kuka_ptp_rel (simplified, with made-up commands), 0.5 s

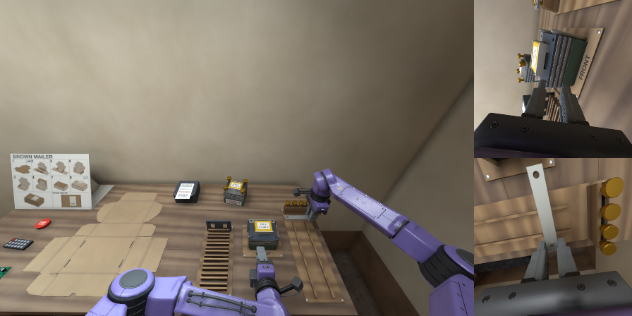R joints 57 63 120 87 41 108 -95, 531 -408 955, 1 0 -100, 99 -17 1, 19. L joints 58 -2 75 101 -48 118 -31, 414 -146 949, 89 -15 -42, -41 7 -91, 26. Torso joints 830. Base. Camera 137 -15 1565, 82 -13 -55, -16 -99 0

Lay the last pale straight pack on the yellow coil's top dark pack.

R: PTP_REL {A1 -1.15, A2 -5.89, A3 -0.54, A4 14.89, A5 -5.51, A6 5.65, A7 16.39}
R: GRIP(0.0)
L: PTP_REL {A1 -0.21, A2 11.53, A3 21.62, A4 2.27, A5 35.59, A6 1.95, A7 -20.86}
L: GRIP(25.7)
